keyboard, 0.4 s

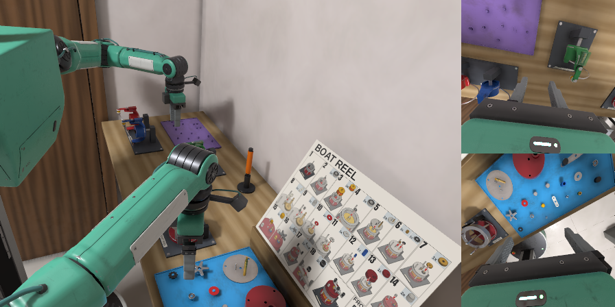R -43 536 507, 0 100 0, 6 0 -100, 110. L -171 563 1186, 0 100 0, 42 0 -91, 45. Base. Camera 1536, 4 50 86, 100 -8 0

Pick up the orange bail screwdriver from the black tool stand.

R> d1 L> d91 r10 s54
